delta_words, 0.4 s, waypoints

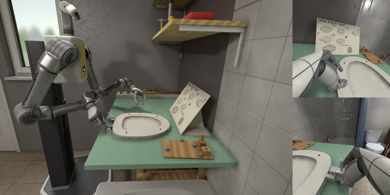R -256 461 850, 60 80 -3, 3 -6 -100, 5, tips 16 36 133, 17 66 135, 7 49 68, -11 47 60. L -39 387 1097, 4 71 -71, -100 0 -6, 16, tips 15 -28 135, 16 -73 136, 7 -47 80, -11 -43 72. Base. Camera 1281, 1 30 95, 100 -2 0

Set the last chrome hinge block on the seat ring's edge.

R down 16 near 1 tipaway 1 close 5t503538481i508463479m500500500r500499500 L right 0 tipaway 0 close 1t500500500i500500500m500500500r500499499 B500500500
